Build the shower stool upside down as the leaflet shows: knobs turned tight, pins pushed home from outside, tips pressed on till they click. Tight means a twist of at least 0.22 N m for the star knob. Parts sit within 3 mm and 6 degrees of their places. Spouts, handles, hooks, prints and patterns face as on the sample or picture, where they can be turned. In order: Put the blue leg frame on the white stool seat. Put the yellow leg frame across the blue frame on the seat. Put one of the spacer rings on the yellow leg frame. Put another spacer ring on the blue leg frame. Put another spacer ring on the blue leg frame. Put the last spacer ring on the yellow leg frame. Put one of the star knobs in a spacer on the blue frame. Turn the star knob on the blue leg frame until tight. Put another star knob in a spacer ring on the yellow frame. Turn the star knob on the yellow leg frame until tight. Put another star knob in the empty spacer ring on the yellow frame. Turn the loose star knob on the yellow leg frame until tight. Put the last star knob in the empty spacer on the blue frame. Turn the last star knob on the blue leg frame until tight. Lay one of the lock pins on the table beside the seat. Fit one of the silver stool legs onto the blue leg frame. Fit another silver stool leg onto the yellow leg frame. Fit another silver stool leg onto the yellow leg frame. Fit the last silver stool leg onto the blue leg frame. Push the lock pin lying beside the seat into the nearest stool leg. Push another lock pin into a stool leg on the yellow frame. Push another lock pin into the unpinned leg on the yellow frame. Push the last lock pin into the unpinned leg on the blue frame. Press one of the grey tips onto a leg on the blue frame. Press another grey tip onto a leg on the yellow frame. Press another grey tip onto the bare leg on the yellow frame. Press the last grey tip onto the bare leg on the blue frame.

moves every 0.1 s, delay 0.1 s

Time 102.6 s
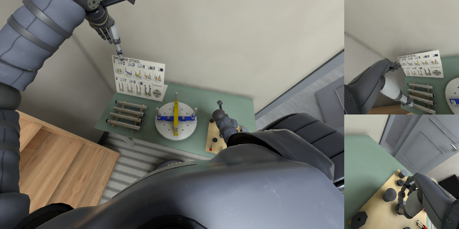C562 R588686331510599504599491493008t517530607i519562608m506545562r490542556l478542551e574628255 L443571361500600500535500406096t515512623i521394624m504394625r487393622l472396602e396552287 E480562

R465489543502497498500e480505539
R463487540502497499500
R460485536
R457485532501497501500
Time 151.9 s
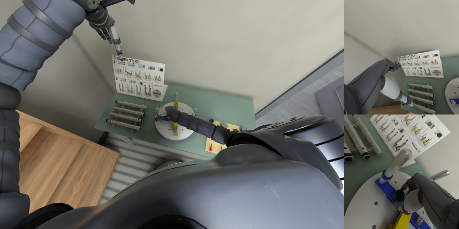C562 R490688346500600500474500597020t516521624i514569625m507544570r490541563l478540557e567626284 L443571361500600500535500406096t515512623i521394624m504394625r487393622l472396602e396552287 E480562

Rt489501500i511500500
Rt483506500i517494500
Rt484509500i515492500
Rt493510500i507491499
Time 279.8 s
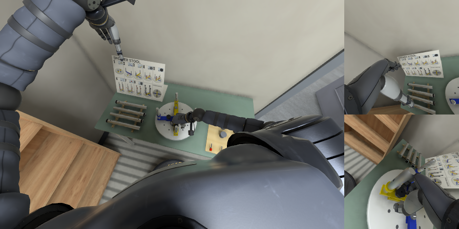C562 R506685325499600500403500526031t515515624i515579625m507543573r490540563l478540558e597610288 L443571361500600500535500406096t515512623i521394624m504394625r487393622l472396602e396552287 E480562

hold
Rr500500502l501500501
Ri500499500
hold
Rl500499501
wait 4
Ri499499500
hold
Ri500498500
hold
hold
R500501500500498500500
R500501500500495500500
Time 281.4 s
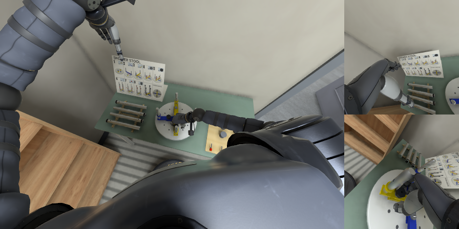C562 R506685325499600500403500526030t515515624i515578625m507543574r490540566l479539560e597610289 L443571361500600500535500406096t515512623i521394624m504394625r487393622l472396602e396552287 E480562

R500501500500494500500
R500501500500494500500
R500501499500494500500
R501501500500494500500
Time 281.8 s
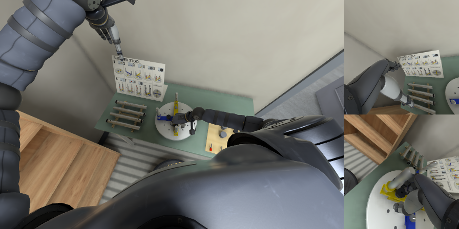C562 R506685325499600500401500517030t515515624i515578625m507543574r490540566l479539560e597608292 L443571361500600500535500406096t515512623i521394624m504394625r487393622l472396602e396552287 E480562

R501501500500494500500
R500501500500494500500
R500501500500494500500
R500501499500494500500
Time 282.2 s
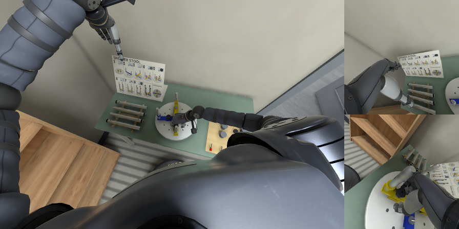C562 R506685325499600500400499508030t515515624i515578625m507543574r490540566l479539560e596607294 L443571361500600500535500406096t515512623i521394624m504394625r487393622l472396602e396552287 E480562

R500501500500494500500
R500501500500495500500
hold
hold
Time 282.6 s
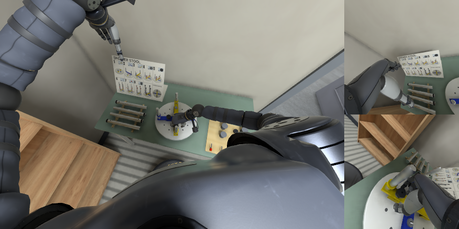C562 R506685325499600500400499501030t515515624i515578625m507543574r490540566l479539560e596606296 L443571361500600500535500406096t515512623i521394624m504394625r487393622l472396602e396552287 E480562

R501486501t500501500
R503473502500501500500t501505500i501495500
R512471499499508501500t501517497i502483497m500500498r500500498l500500498
R522477494498514502500t502530492i503471492m500500497r500500497l501500497
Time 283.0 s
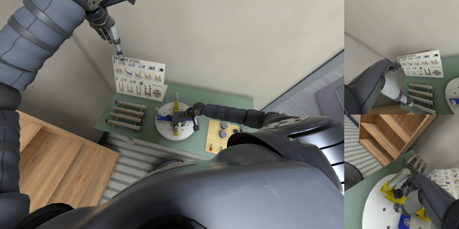C562 R507677325499600500400499502026t515518624i515575625m507543574r490540566l479539560e601602296 L443571361500600500535500406096t515512623i521394624m504394625r487393622l472396602e396552287 E480562

R529488490497518502500t499497500i499504500m500500501r500500501l500500501
R530497489497519502500t499487503l500500502
R530502488496519502500t499482504i498518504l500500502
R529502488496519502500
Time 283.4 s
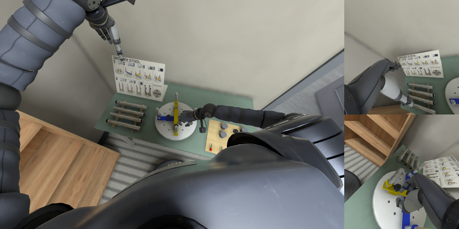C562 R519673321496600496404497528021t515522624i515572625m507543574r490540566l479539560e612594287 L443571361500600500535500406096t515512623i521394624m504394625r487393622l472396602e396552287 E480562

R530502488497519502500
R530502488497519502500
R529503489497520502500
R528504489498520502500
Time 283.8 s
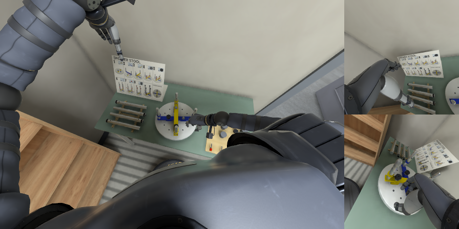C562 R530673317492599493414496551026t515519624i515575625m507543574r490540566l479539560e619589279 L443571361500600500535500406096t515512623i521394624m504394625r487393622l472396602e396552287 E480562

R528504489498519502500
R528504490498519501500
R528505491498520501500
R527506491499520501500
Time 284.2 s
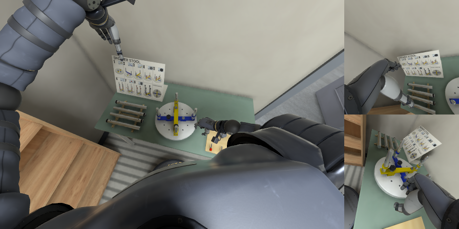C562 R542674313486599493432496574026t515518624i515575625m507543574r490540566l479539560e622586262 L443571361500600500535500406096t515512623i521394624m504394625r487393622l472396602e396552287 E480562

R526506492499519500500
R525506494500519499500
R524506495500520499500
R523507495500520499500
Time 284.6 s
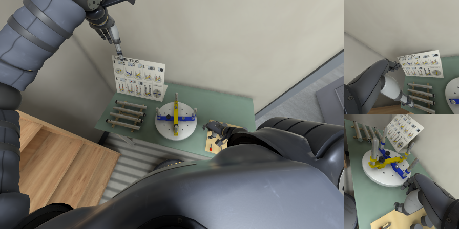C562 R554676310484599497460496592026t515518624i515575625m507543574r490540566l479539560e617589236 L443571361500600500535500406096t515512623i521394624m504394625r487393622l472396602e396552287 E480562

R522507496501519499500
R521507497501519499500
R522507497501520499500
R523507496501520499500
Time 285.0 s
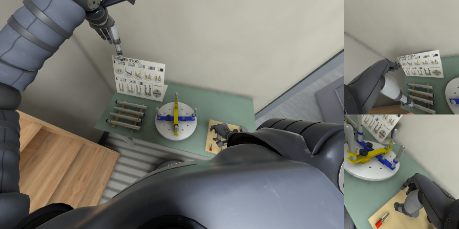C562 R564678309484599502488496599026t515518624i515575625m507543574r490540566l479539560e606594220 L443571361500600500535500406096t515512623i521394624m504394625r487393622l472396602e396552287 E480562

R524507495500519499500
R525506495500519499500
R526506495500520500500
R527506494500520500500
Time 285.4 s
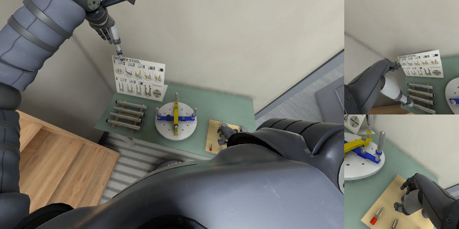C562 R575680307486599507517496598026t515518624i515575625m507543574r490540566l479539560e593599209 L443571361500600500535500406096t515512623i521394624m504394625r487393622l472396602e396552287 E480562

R528505494500519500500
R528504493500519500500
R529504493500519500500
R529504492500520501500
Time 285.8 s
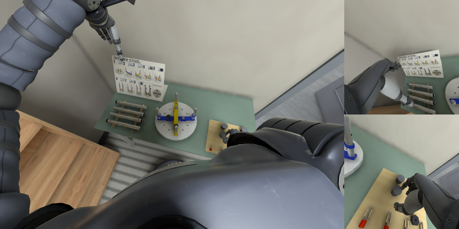C562 R587682304488599510544496590026t515518624i515575625m507543574r490540566l479539560e581602204 L443571361500600500535500406096t515512623i521394624m504394625r487393622l472396602e396552287 E480562

R530504492500520501500
R530504492500519501500
R531504491499519501500
R531503491499520501500
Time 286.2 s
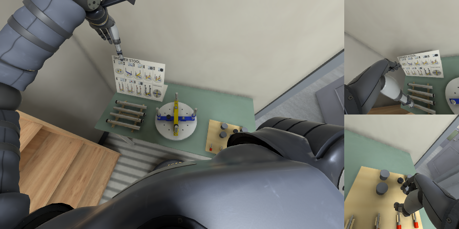C562 R600683301489599513568497573026t515518624i515575625m507543574r490540566l479539560e573607204 L443571361500600500535500406096t515512623i521394624m504394625r487393622l472396602e396552287 E480562

R531503491499519501500
R529504491499518501500e497506506
R524503494500515501500e505502504
R517502496500511500500e504502503
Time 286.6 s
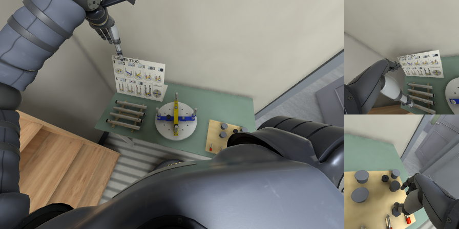C562 R613684297491599515585500552026t515518624i515575625m507543574r490540566l479539560e571609206 L443571361500600500535500406096t515512623i521394624m504394625r487393622l472396602e396552287 E480562

R509501498e501502502
hold
R500501500500500500500
hold
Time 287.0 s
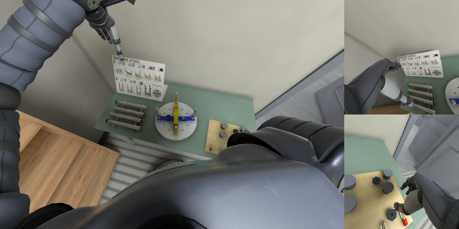C562 R616684297492599515589500546026t515518624i515575625m507543574r490540566l479539560e571610207 L443571361500600500535500406096t515512623i521394624m504394625r487393622l472396602e396552287 E480562

hold
hold
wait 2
R497502497500496500500
R494503494500492500500
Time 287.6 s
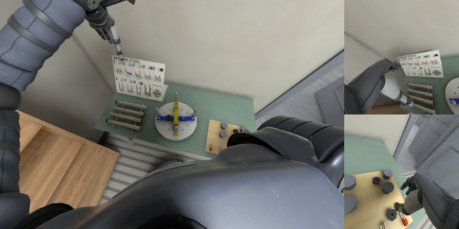C562 R616684297492598515589500546026t515518624i515575625m507543574r490540566l479539560e572609206 L443571361500600500535500406096t515512623i521394624m504394625r487393622l472396602e396552287 E480562

R492504491500488500500
R490505490500485500500
R489506489500483500500
R488508489500483500500
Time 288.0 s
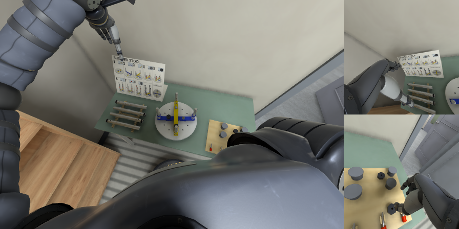C562 R612686293490599513578500562026t515518624i515575625m507543574r490540566l479539560e578602202 L443571361500600500535500406096t515512623i521394624m504394625r487393622l472396602e396552287 E480562

R489512491500485501500
R492517492500488501500
R495521495500493500500
R498523498500497500500
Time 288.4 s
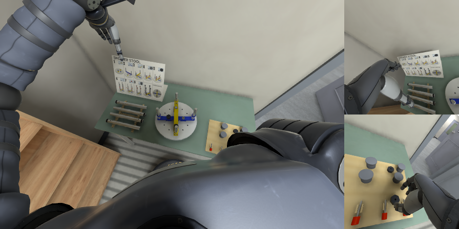C562 R608692289487599511564500577026t515518624i515575625m507543574r490540566l479539560e584598202 L443571361500600500535500406096t515512623i521394624m504394625r487393622l472396602e396552287 E480562

R499522501
R500518500
R500511500
hold
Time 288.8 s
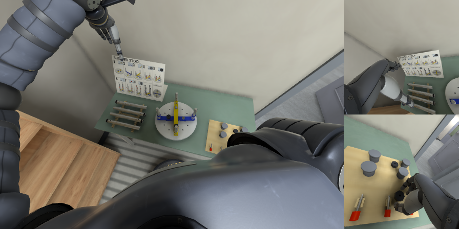C562 R608700289486598511563500578026t515518624i515575625m507543574r490540566l479539560e583602205 L443571361500600500535500406096t515512623i521394624m504394625r487393622l472396602e396552287 E480562

hold
R500501500
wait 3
Rt500506500i500495500
hold
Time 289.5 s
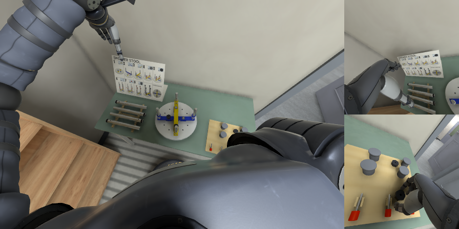C562 R608700289486598511563500578026t515519624i515575625m507543574r490540566l479539560e583602205 L443571361500600500535500406096t515512623i521394624m504394625r487393622l472396602e396552287 E480562

Ri500495500
Rt500504500i500495500
Rt500504500i500495500
Rt500501500i500499500
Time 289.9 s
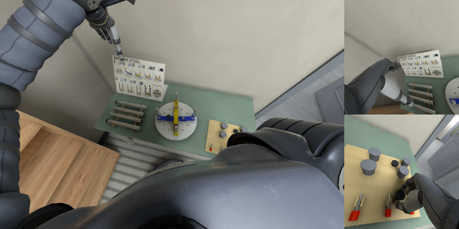C562 R608700289486598511563500578017t515524625i515569626m507543574r490540566l479539560e583602205 L443571361500600500535500406096t515512623i521394624m504394625r487393622l472396602e396552287 E480562

Rt501508498i501493498m500500498r500500498l500500499
Rt501515496i502485496m500500497r500500497l501500497
Rt502519494i503481494m500500497
Rm500500497r500500497l501500497
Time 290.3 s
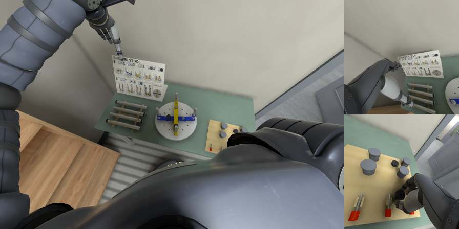C562 R608700289486598511563500578014t515526624i515568625m507543572r490540564l479539557e583602205 L443571361500600500535500406096t515512623i521394624m504394625r487393622l472396602e396552287 E480562

Rt502519494i503480494m500500497r500500497l501500497
Rt502519495m500500497
Rm500500497r500500497l500500498
Rm500500497l500500498
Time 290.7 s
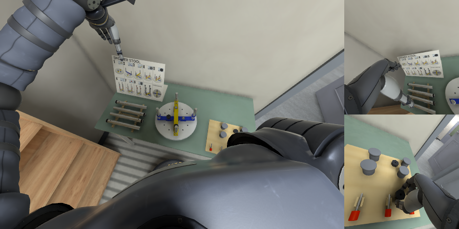C562 R608700289486598511563500578014t515526624i515568625m507543568r491540561l480539555e583602205 L443571361500600500535500406096t515512623i521394624m504394625r487393622l472396602e396552287 E480562

Rm500500497r499500497l500500498
R500494500
R500481501m500500497r500501498l500501499
R500471507497503501500
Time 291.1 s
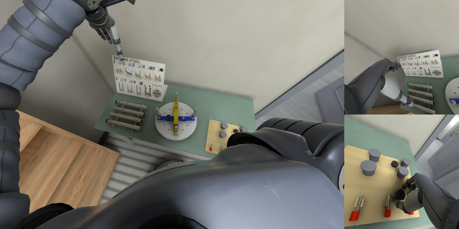C562 R608696289486598511563500578014t515526624i515567625m507544565r490540558l479539552e584600203 L443571361500600500535500406096t515512623i521394624m504394625r487393622l472396602e396552287 E480562

R500468517493507503500
R499472527490510504500i502481495m500501499r499501499l500501499
R498482532488511505500e520511526
R499488535487512506500
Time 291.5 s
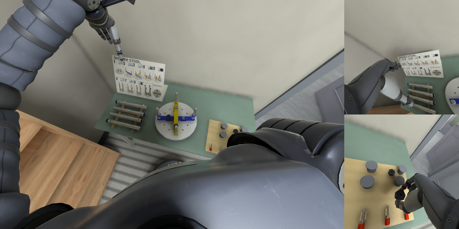C562 R607685299482598500572513568015t515526624i515568625m507544563r490541557l479541551e590601209 L444571361500600500535500406096t515512623i521394624m504394625r487393622l472396602e396552287 E480562

R499491535487513506500i503481494m500501500r500501499l500501499
R496491538487513505500
R492491543487512504500
R485492547489510502500
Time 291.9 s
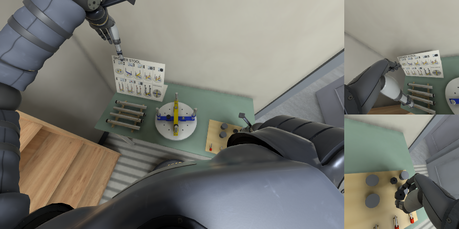C562 R605680315473595486582530549015t515526624i515567625m507545563r490542556l478542551e595611229 L443571361500600500535500406096t515512623i521394624m504394625r487393622l472396602e396552287 E480562

R478495549492507500500e501520560
R472498548496503498500
R468500545499500496500
R464502542502497494500
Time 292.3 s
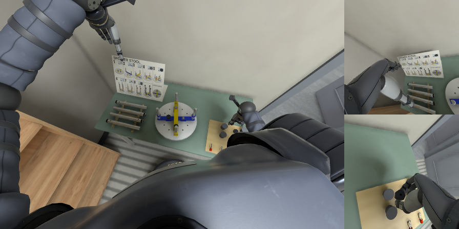C562 R593679334474595481585532542015t515526624i515567625m507545563r490542556l478542551e593619252 L443571361500600500535500406096t515512623i521394624m504394625r487393622l472396602e396552287 E480562

R462503540505495492500
R460505539507493492500
R460506539507492492500
R459505538507492492500e478507531
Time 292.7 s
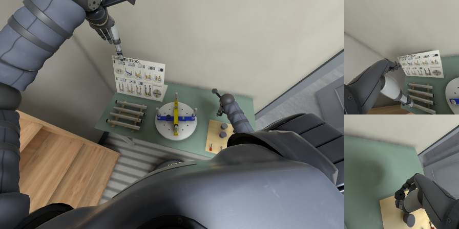C562 R579680350486598486584520550015t515526624i515567625m507545563r490542556l478542551e586623263 L443571361500600500535500406096t515512623i521394624m504394625r487393622l472396602e396552287 E480562

R457504536507493493500e477506529
R455502533507492494500
R453499528507491495500
R450495522507491497500
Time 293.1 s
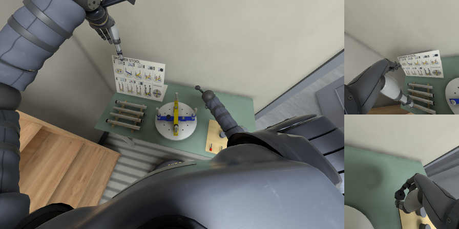C562 R559681366498600496578504562015t515526624i515567625m507545563r490542556l478542551e573626278 L443571361500600500535500406096t515512623i521394624m504394625r487393622l472396602e396552287 E480562

R448492516507491499500
R448489509506491500500
R448486502505491502500
R449483496504491504500e485502501
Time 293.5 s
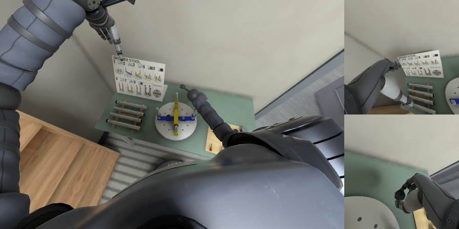C562 R536676371498600505569498572015t515526624i515567625m507545563r490542556l478542551e563628281 L443571361500600500535500406096t515512623i521394624m504394625r487393622l472396602e396552287 E480562

R449482492503491505500e487502500
R450482490503491505500
R449484490503491506500e489501503
R456496491502492505500e495499506
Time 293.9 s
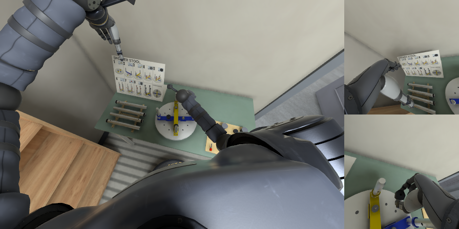C562 R514668367490599509559499581015t515526624i515567625m507545563r490542556l478542551e557629281 L443571361500600500535500406096t515512623i521394624m504394625r487393622l472396602e396552287 E480562

R468516493502494504500e497499504
R481529496e501498505
R492530498e504498505
R499521499
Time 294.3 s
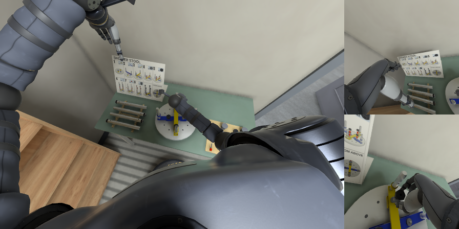C562 R504677365486599510555499584015t515526624i515567625m507545563r490542556l478542551e557628284 L443571361500600500535500406096t515512623i521394624m504394625r487393622l472396602e396552287 E480562

R501510500
hold
hold
R500500500500499500500
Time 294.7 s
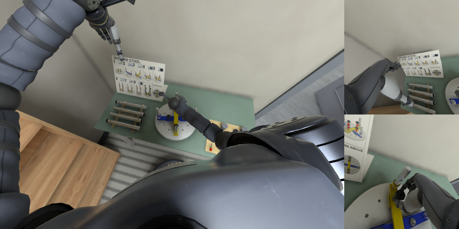C562 R504679365486599510555500584015t515526624i515567625m507545563r490542556l478542551e557628284 L443571361500600500535500406096t515512623i521394624m504394625r487393622l472396602e396552287 E480562

hold
hold
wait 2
R501504500
R501506500500501501500
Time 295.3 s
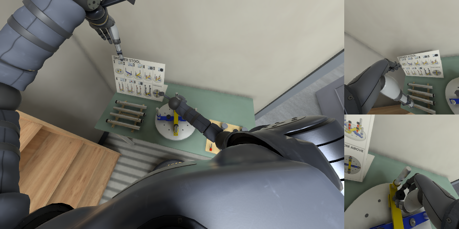C562 R504679365486599509554500584015t515526624i515567625m507545563r490542556l478542551e557628284 L443571361500600500535500406096t515512623i521394624m504394625r487393622l472396602e396552287 E480562

R500507500
R500507500
R500507500
R500506499
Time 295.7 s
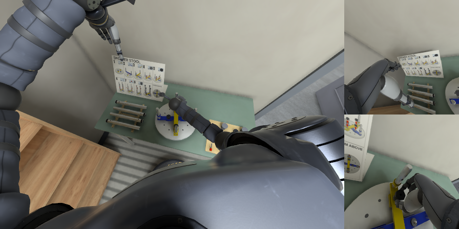C562 R505681365485598509555500584015t515526624i515567625m507545563r490542556l478542551e557628283 L443571361500600500535500406096t515512623i521394624m504394625r487393622l472396602e396552287 E480562

R500506499
R500507500
R500501500
hold
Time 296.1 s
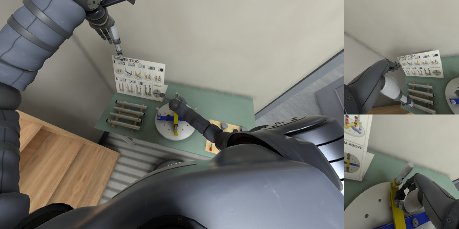C562 R505682366485598510555500584015t515526624i515567625m507545563r490542556l478542551e556628283 L443571362500600500535500406096t515512623i521394624m504394625r487393622l472396602e396552287 E480562

hold
hold
hold
hold
